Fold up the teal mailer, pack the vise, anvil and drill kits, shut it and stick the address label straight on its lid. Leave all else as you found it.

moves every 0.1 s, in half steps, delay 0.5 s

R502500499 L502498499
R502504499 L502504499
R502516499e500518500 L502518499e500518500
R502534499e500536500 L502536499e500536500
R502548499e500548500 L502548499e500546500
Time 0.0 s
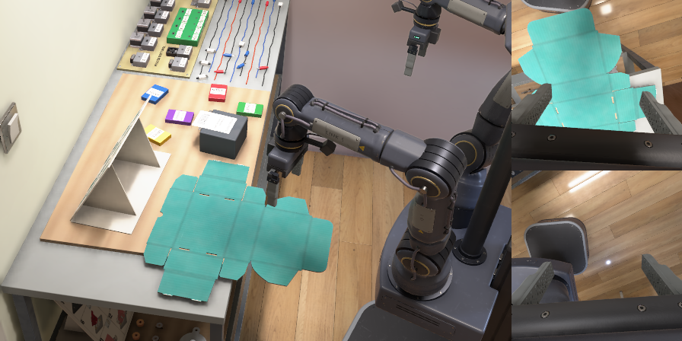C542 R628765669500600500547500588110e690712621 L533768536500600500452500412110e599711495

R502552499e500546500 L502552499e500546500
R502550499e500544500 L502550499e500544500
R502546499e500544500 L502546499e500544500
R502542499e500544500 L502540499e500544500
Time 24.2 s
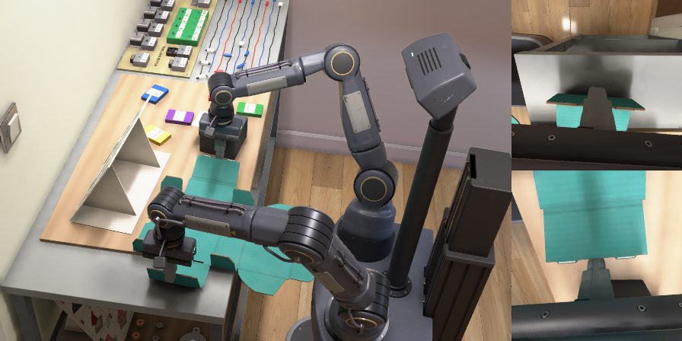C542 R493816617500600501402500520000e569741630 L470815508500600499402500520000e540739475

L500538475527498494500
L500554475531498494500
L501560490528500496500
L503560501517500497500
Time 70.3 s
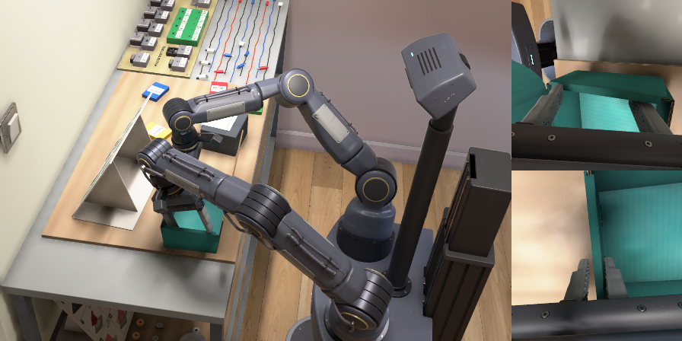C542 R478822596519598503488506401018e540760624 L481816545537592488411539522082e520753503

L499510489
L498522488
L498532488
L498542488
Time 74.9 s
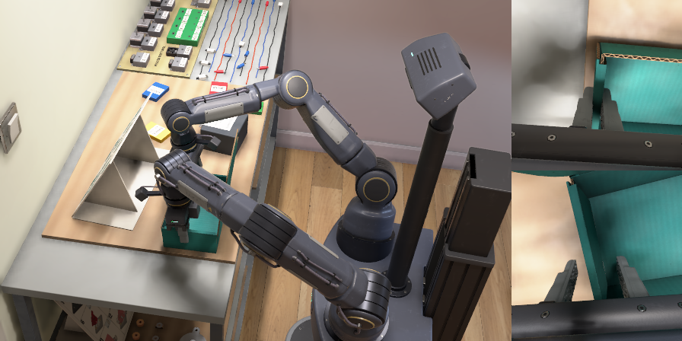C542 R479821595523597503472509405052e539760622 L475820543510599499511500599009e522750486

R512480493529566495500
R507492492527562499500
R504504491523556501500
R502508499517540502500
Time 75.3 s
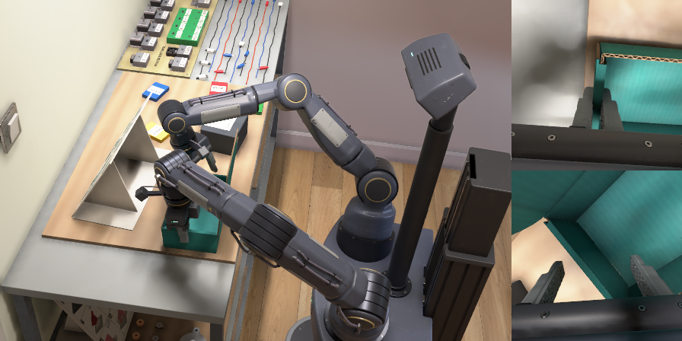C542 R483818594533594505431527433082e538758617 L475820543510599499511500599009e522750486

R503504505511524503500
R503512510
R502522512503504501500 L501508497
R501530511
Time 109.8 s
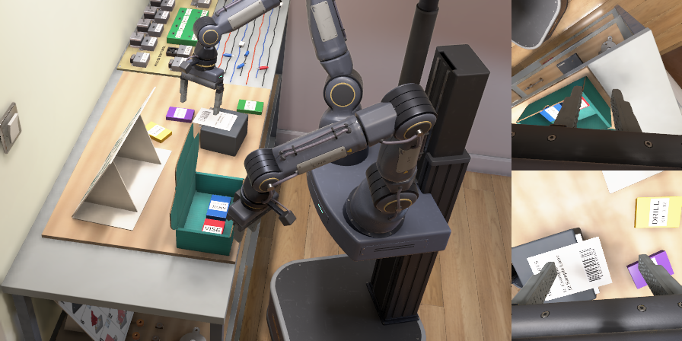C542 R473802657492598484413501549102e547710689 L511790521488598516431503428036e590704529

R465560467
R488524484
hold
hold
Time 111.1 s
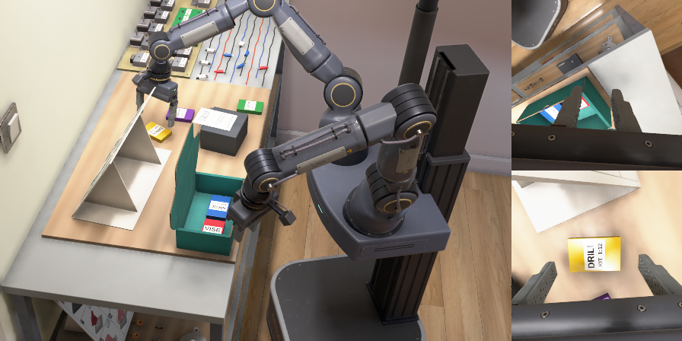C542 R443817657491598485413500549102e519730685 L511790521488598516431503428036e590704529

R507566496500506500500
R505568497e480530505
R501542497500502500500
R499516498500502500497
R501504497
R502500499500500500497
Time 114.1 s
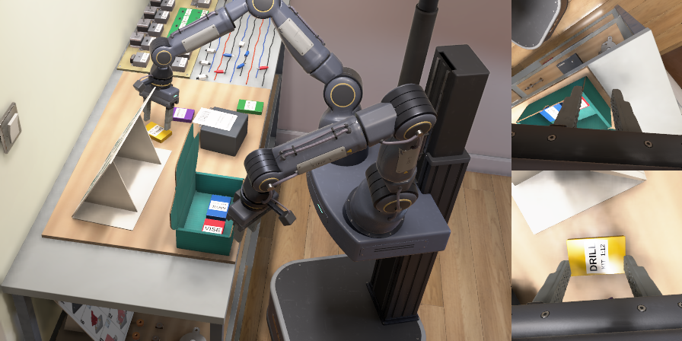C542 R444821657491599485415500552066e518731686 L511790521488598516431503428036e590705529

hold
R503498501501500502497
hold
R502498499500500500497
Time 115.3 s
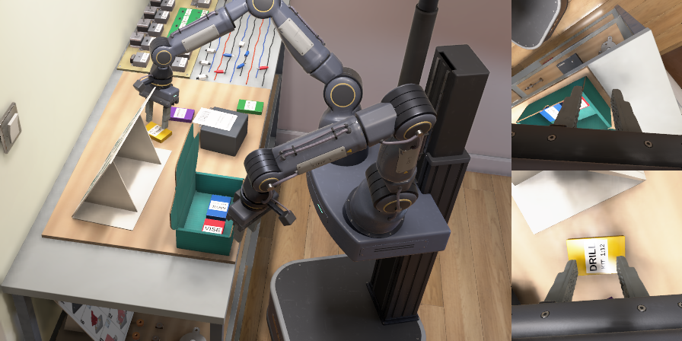C542 R444821657491598485415500552048e518731686 L511790521488598516431503428036e590705529

hold
R503498501500500500497
hold
R502500499500500500497
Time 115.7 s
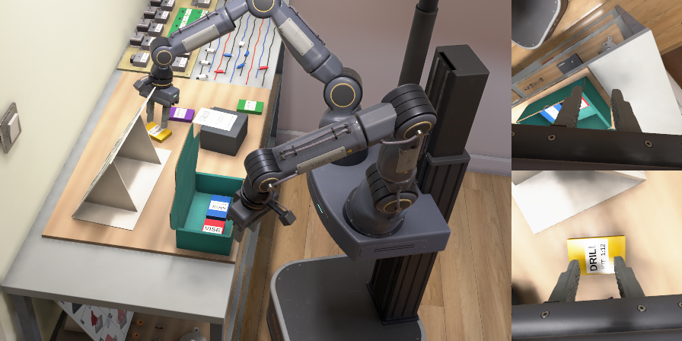C542 R444821657491598485415500552042e518731686 L511790521488598516431503428036e590705529

hold
R502498499500500500497
R501498502
R501498502500500500497
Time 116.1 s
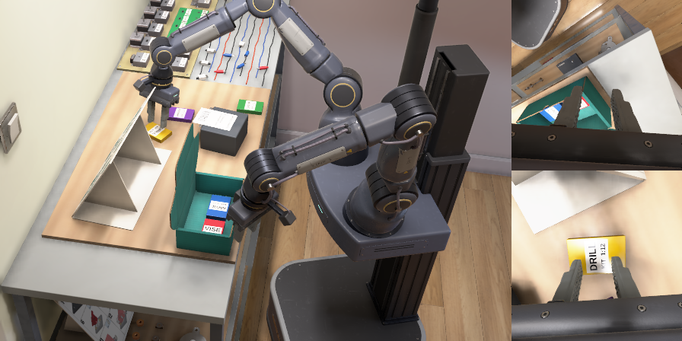C542 R444821657491598485415500552036e518731686 L511790521488598516431503428036e590705529

hold
R502498499501500502497
hold
R503498501500500500497
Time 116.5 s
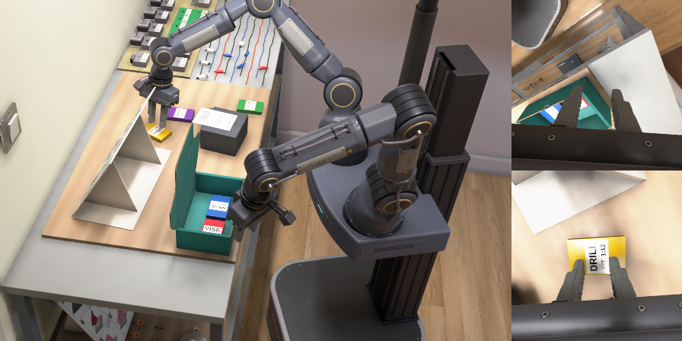C542 R444821657491599485415500552030e518731686 L511790521488598516431503428036e590705529

hold
R503498501500500500497
R502498499
R502498499500500500497
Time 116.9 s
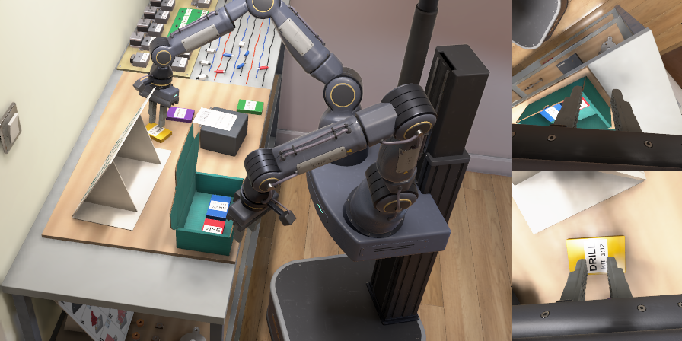C542 R444821657491599485415500552024e518731686 L511790521488598516431503428036e590705529

hold
R501498502500500500497
hold
R503498501500500500497
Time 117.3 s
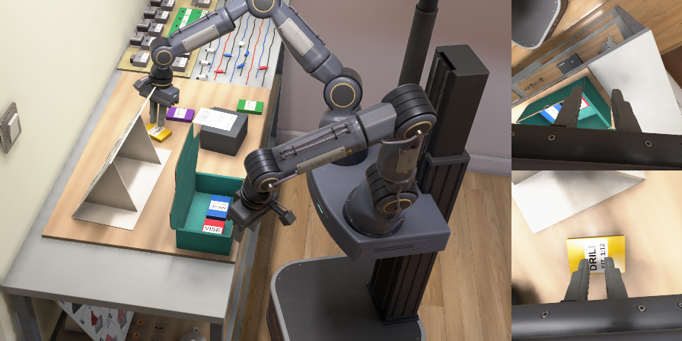C542 R444821657491599485415500552018e518731686 L511790521488598516431503428036e590705529

hold
R502498499498500501497
hold
R503500501500500500540
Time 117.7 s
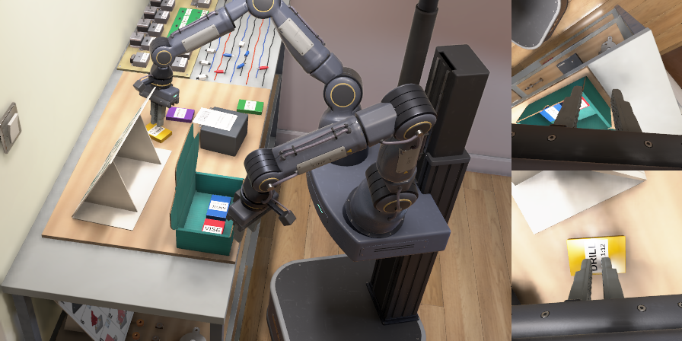C542 R444821657491599485415500552012e518731686 L511790521488598516431503428036e590705529

R502498499500500500540
R502498499500500500540
R500498500500500500540
R501498502501500502540
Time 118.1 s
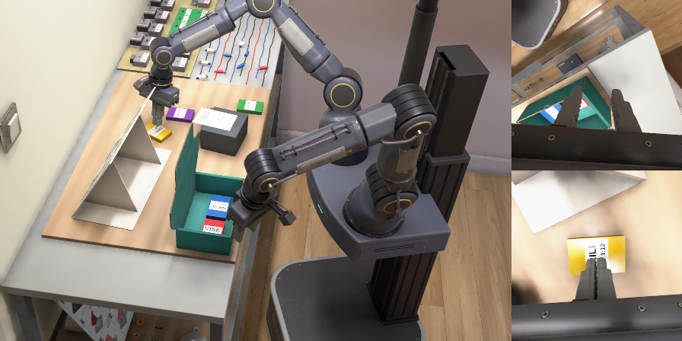C542 R444821657491598485415500552000e518731686 L511790521488598516431503428036e590705529

R503498501501500502540
R503498501500500500540
R502500499500500500531
hold
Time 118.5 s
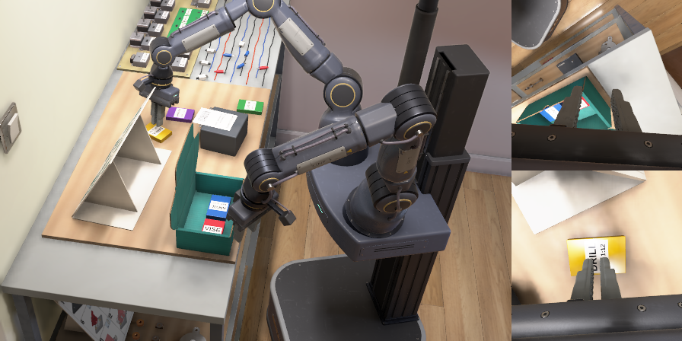C542 R444821657491598485415500552015e518731686 L511790521488598516431503428036e590705529

hold
hold
hold
hold
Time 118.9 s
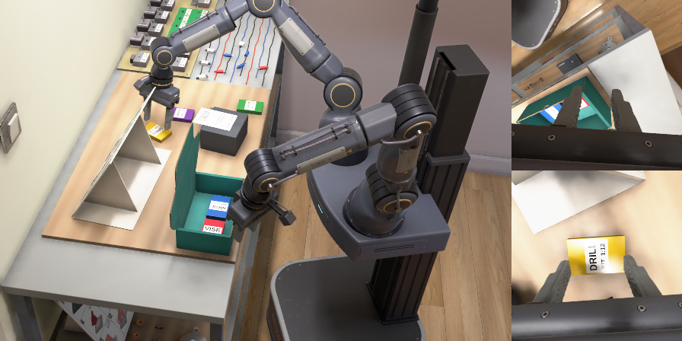C542 R444821657491598485415500552073e518731686 L511790521488598516431503428036e590705529

hold
R500498500
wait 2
R502516499500502500500
R501534497500504500497
R501542497500504500500
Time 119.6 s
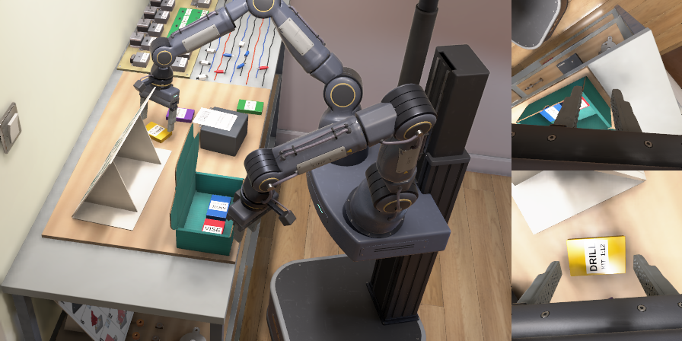C542 R444821657491598485415500552089e518731686 L511790521488598516431503428036e590705529

R498532497
R501518497
R502504499500500500497
hold
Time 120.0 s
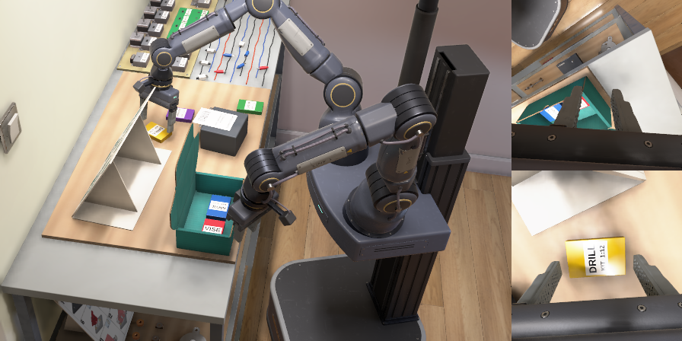C542 R444823657491598485415500553089e518731686 L511790521488598516431503428036e590705529

R502498499500500500497
hold
R502498499500500500497
hold
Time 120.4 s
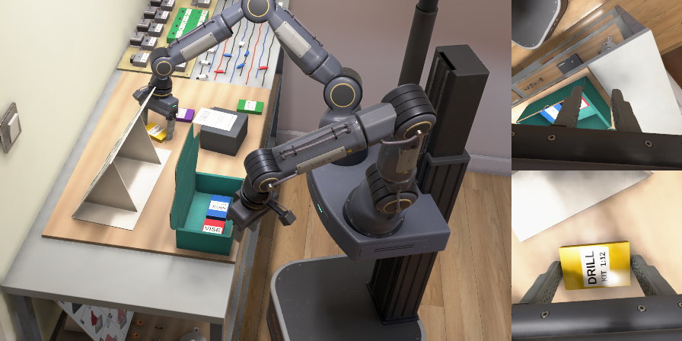C542 R444829656490598485416500554083e515734685 L511790521488598516431503428036e590705529

hold
hold
hold
hold
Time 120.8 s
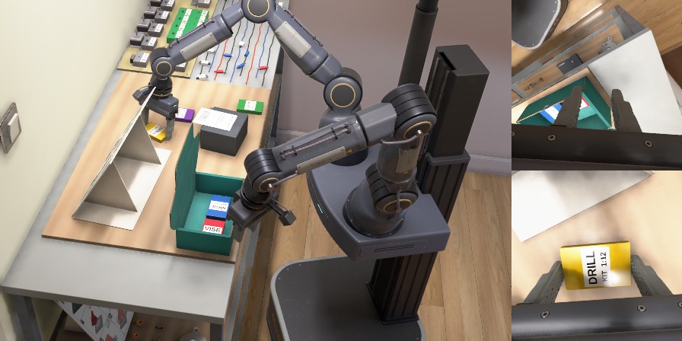C542 R444829656491599486416500554079e515734685 L511790521488598516431503428036e590705529

R501494502
R502468503
R506444506
R505450504
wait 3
R513450515
R529404527
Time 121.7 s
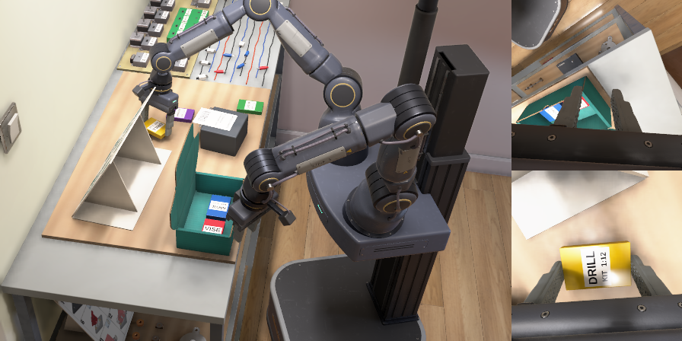C542 R444824657491599486416500554079e517732685 L511790521488598516431503428036e590705529

R558396525
R585424512
R605460495
R620486480500502500500
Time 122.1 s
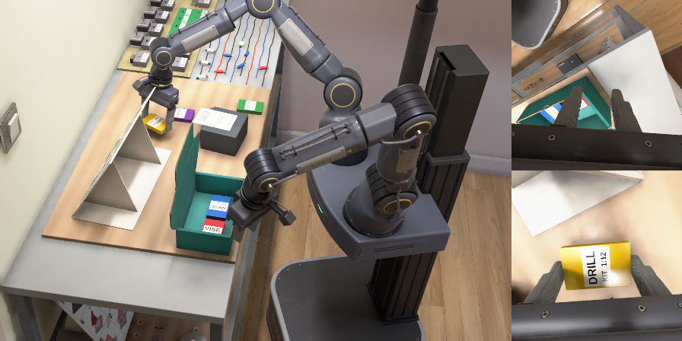C542 R444821657491599485416500554079e518731685 L511790521488598516431503428036e590705529

R619500458499510498500
R607502437501518497500
R591502414501532497500
R580502402502546496500
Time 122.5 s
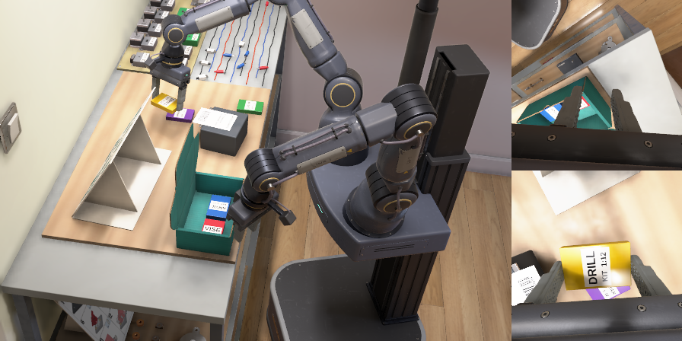C542 R455804661490598486416500554079e532719688 L511790521488598516431503428036e590705529

R573502398502552496500
R571502395501554497500
R567502395500554500500
R559502393500552500500
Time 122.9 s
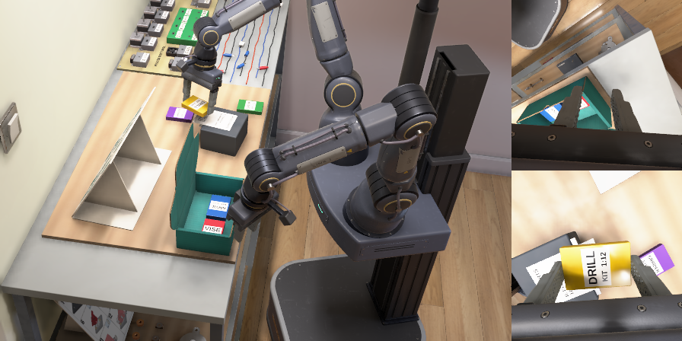C542 R478802653490599486420500559079e548709687 L512790521488598516431503428036e590705529

R536500385500552500500
R508498380498554501500e441512421
R489498375498554501500
R482498375498554504500
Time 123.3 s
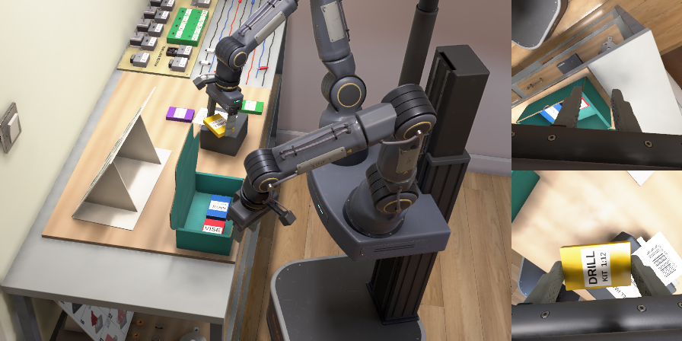C542 R493803632488599492445500583079e552706681 L511790520488598516431503428036e590705529

R481498377498546504500
R483502376498536504500
R481518386498520501500
R483542401
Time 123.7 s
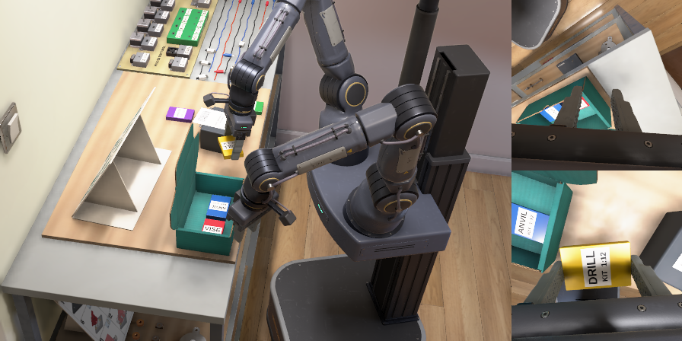C542 R500803609485599498478499598079e544706668 L511790520488598516431503428036e590705529

R487578436
R490604471
R496582498
R500548504498500501511
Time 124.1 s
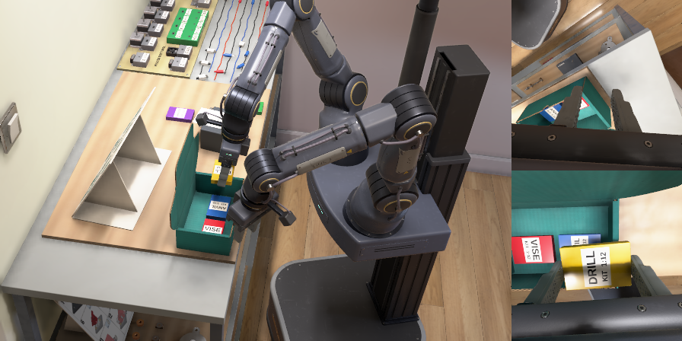C542 R496804583483599502511499599079e535712646 L511790520488598516431503428036e590704529

R502518503
hold
hold
hold
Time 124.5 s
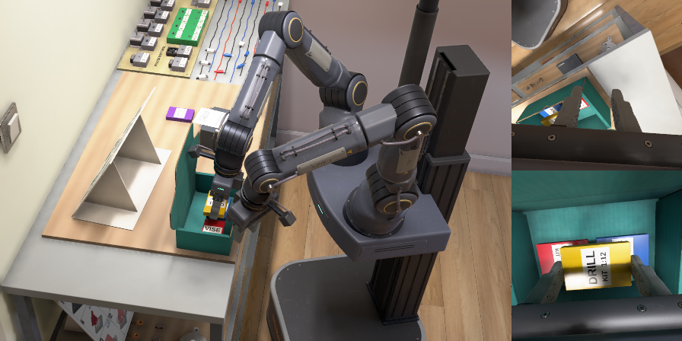C542 R493818568483599503514499599079e529721629 L511790520488598516431503428036e590704529

hold
hold
hold
R500500504
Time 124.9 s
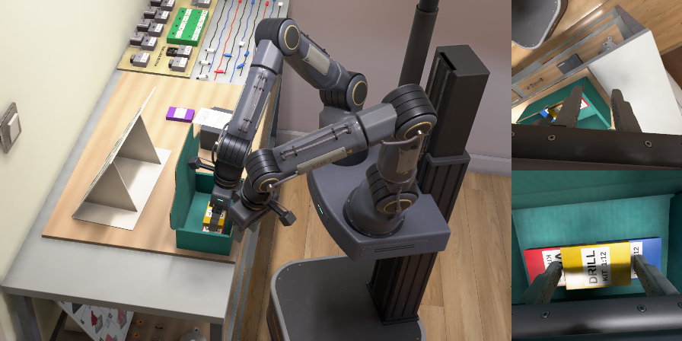C542 R493825568483599503515500599090e527724627 L512790520488598516431503428036e590704529

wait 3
R507448501e508484518 L461484499507524501500
R512402500501496502500e522466531 L418472498514548501500
R512394500505482509500e533460530 L396468499519558501500
R508416502510468517470e535466517 L395472505521560504500
R505432504517456525500e535472510 L397480513523558508500
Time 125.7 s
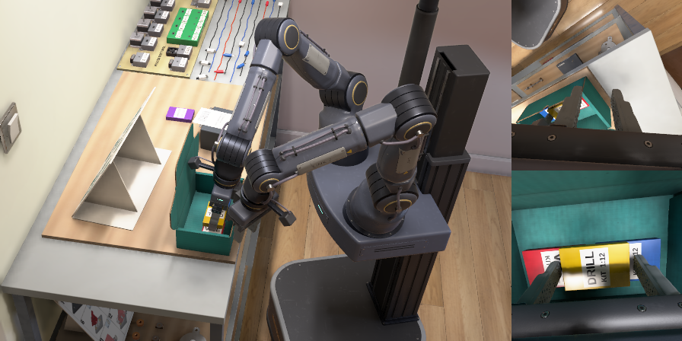C542 R493825568483599502514500599090e527724628 L511790520488598516431503428036e590704529

R502438503520450528500 L398490523524556509500
R498444504522450527500 L403504537526554513500
R494444506525450527500 L411520546527552515500
R494446506529452527500 L444548555521544513500
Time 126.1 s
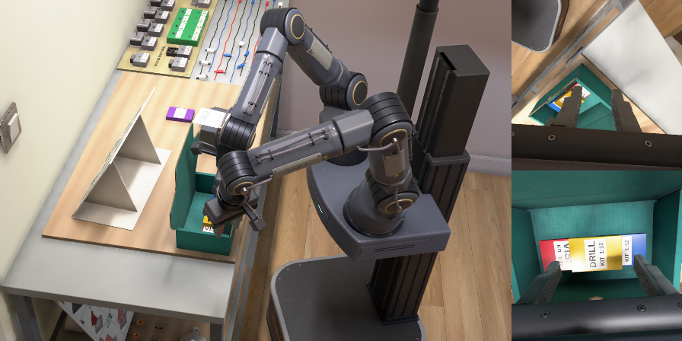C542 R494810568481598503509499600090e531718632 L498786520493596527414508449036e575709526

R494446506532452528500 L476570560518532511464
R494444506533456525500 L498558545511516507500
R492444507535458526500 L503536526
R492446507539458524500 L502514512498500501500
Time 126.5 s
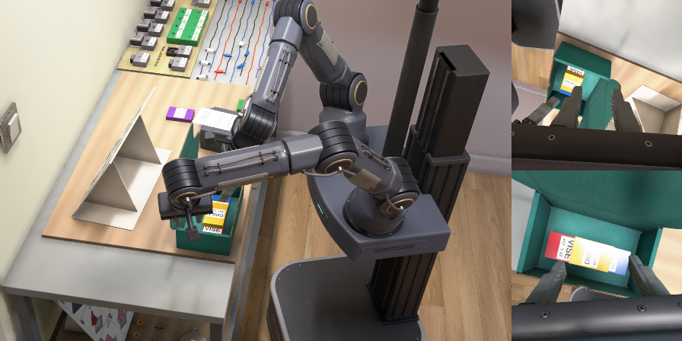C542 R495797568462592505477485596070e538713634 L477783524502590544401508489036e550726522

R490446506542460525500
R485448506543462526500
R477452504544464525500
R467460503546466524500
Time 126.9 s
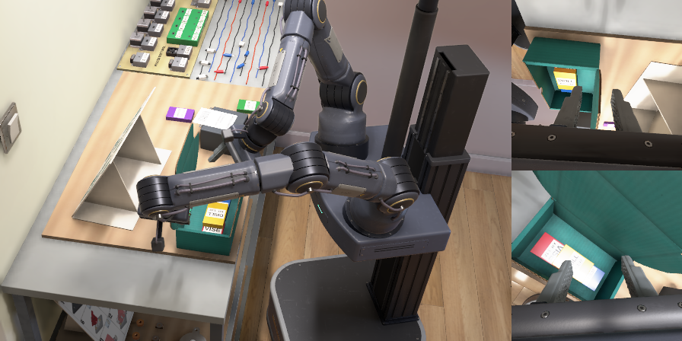C542 R493786569443581508452458577060e544709635 L469795534508584554401500514036e541737521

R454472503545470523500
R431494505532480516500
R417512504518490508500
R440514504506496503500
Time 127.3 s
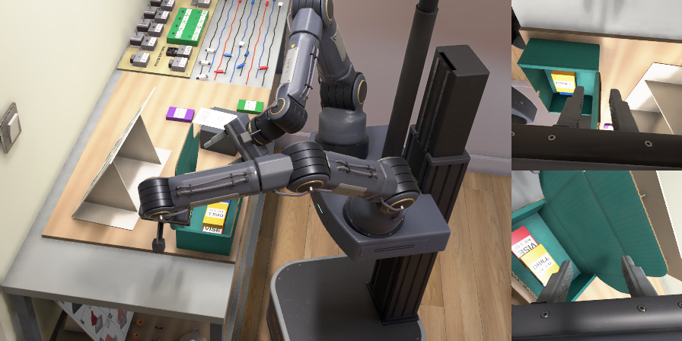C542 R490775570427567511444431545060e548707635 L469797536508584554401500514024e541737521

R479506503
R499498503
hold
hold
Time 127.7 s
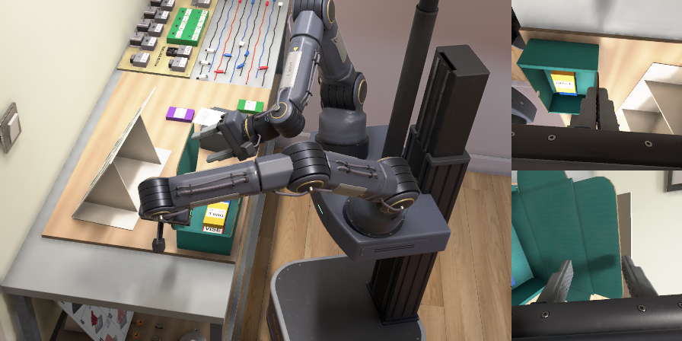C542 R480770570415552512449414510060e548708633 L469797535508584554401500514002e541737521

hold
L502498503
hold
L500498504
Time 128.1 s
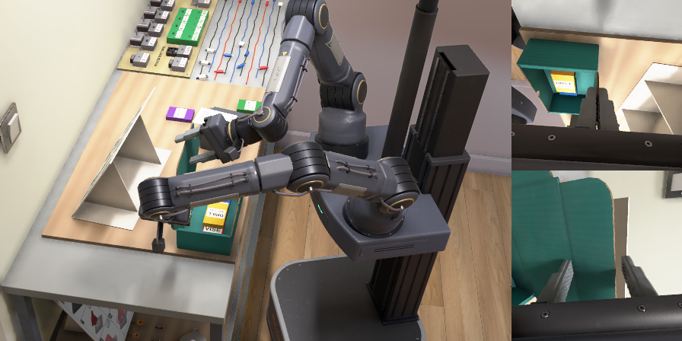C542 R472772570414550512450413507060e545710631 L469797535508584554401500514002e541737521

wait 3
R506510503
R511520503
R517520502
R526514501
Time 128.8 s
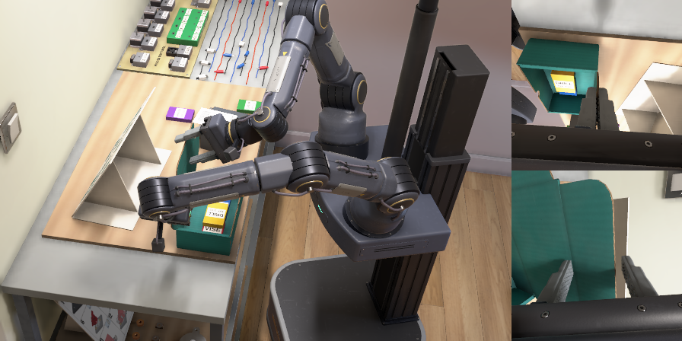C542 R472772570414550512450414507060e545710631 L469797536508584554401500514002e541737521

R545520498e505502493
R562528495e509502488
R564540496
R555548496
R540550498
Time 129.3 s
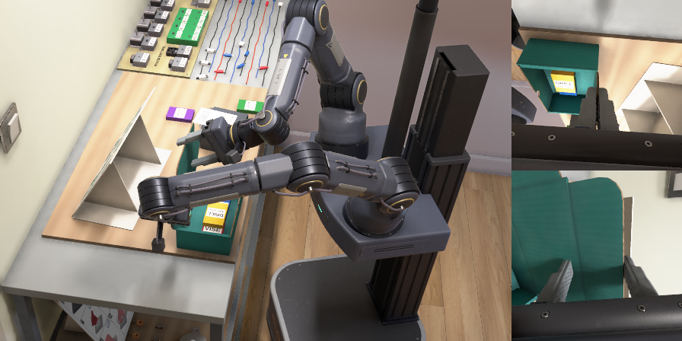C542 R474774570414550512451413507061e545710631 L469797536508584554401500514002e541737521

R525548500
R511552503 L503498501
R498554504
R483550507
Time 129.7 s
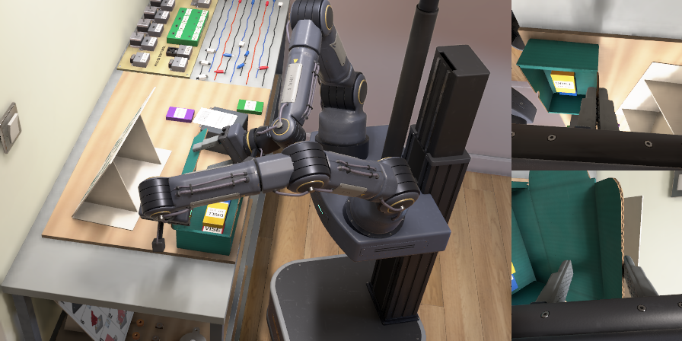C542 R484778569414549512451413507061e547710629 L469797536507584554401499514002e541737521

R478538506
R496496505
R517454502
R526430506
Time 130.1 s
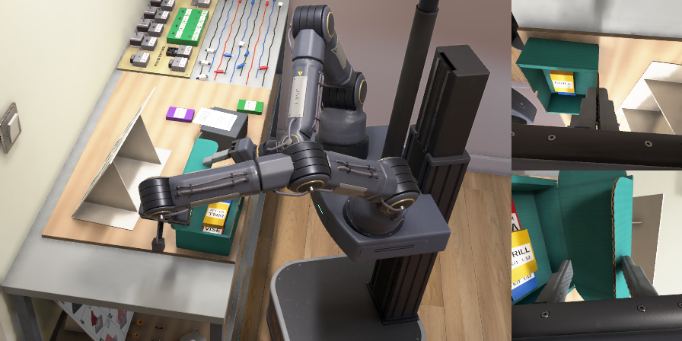C542 R489788568414549512451413507061e548712624 L469797536507584554401499515002e541737521

R524430514498500497500
R525450548486496480500
R532472581475490461476
R536482604468486452500
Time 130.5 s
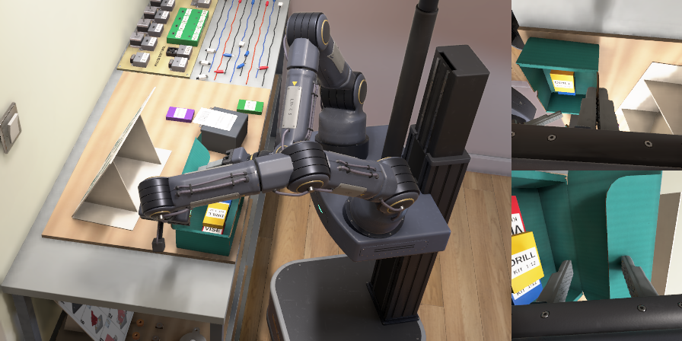C542 R486794568414550512451413507060e546715621 L469797536507584554401500514002e541737521

R535486602467484450500
R520492599467486450500
R501500594467486450500
R468508585465486451500
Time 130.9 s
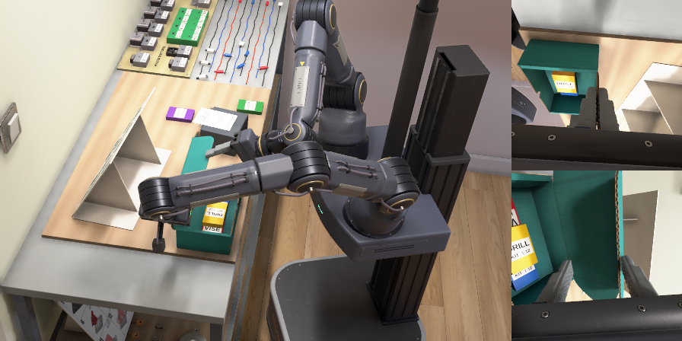C542 R491782571417555510446416509060e549708632 L469797535507584554401500514002e541737521

R444514567468486456500
R428524555468486456500
R428536543466484457500
R443556514470488464500
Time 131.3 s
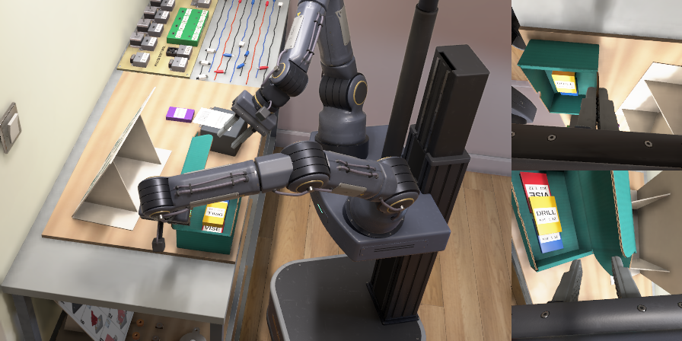C542 R498779592441579486420443518036e556702668 L469797536508584554401500514002e541737521

R468574479478490473464
R489566465488494486500
R497542474
R503516489
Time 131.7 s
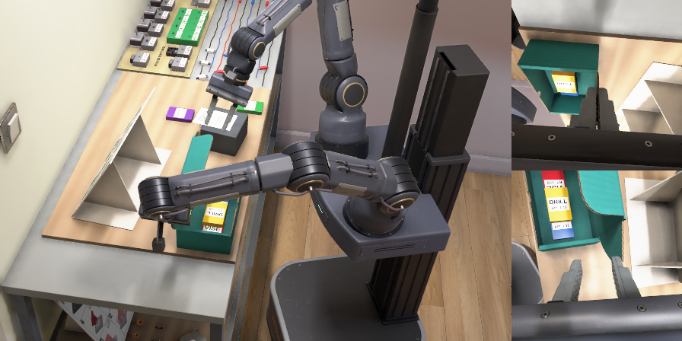C542 R488782607471588462405477519036e558704681 L469797536508584554401500514002e541737521

hold
hold
hold
R502498499
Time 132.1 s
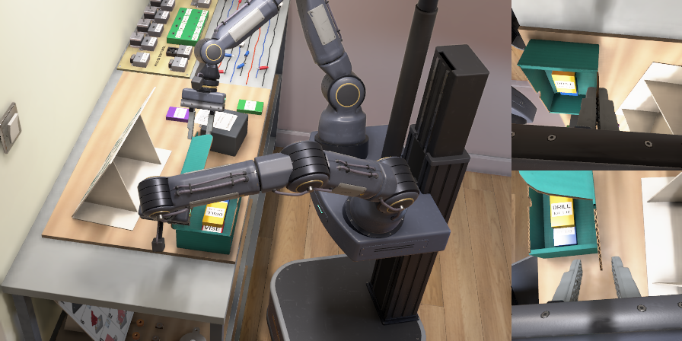C542 R479795606492584446401500514036e540711680 L469797536508584554401500514002e541737521

hold
hold
hold
hold
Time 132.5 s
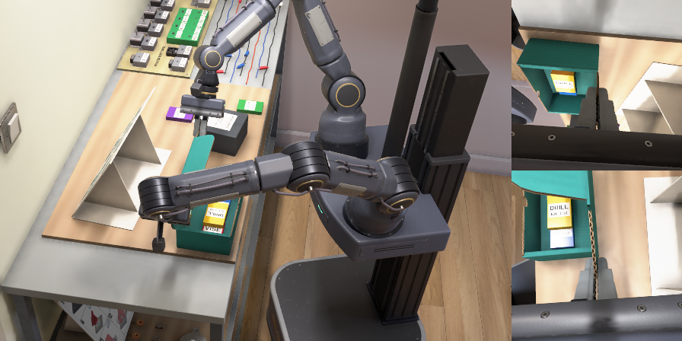C542 R479797604492584446401500514002e538712680 L469797536508584554401500514002e541737521

hold
Re492508509
Re488514519
Re485516522
Re485516522
R504500500500510500500 L505500501500490500500
R512502498500534500500e521486497 L513502502500466500500
R521502493500554500500 L521502504500446500500
